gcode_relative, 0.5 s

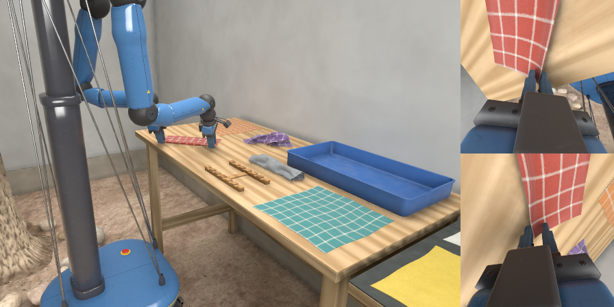R 474 -36 20, 30 30 -90, 63 65 43, 22. L 298 140 21, 31 30 -90, -63 -64 -43, 11. Base. Camera -261 -1316 478, 52 79 -32, 84 -54 1

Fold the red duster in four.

T1 G91 G1 X-8.4 Y-8.1 Z4.6 A0.0 B0.0 C0.0 S21.8
T2 G91 G1 X-8.0 Y-8.3 Z5.1 A0.0 B0.0 C0.0 S21.7
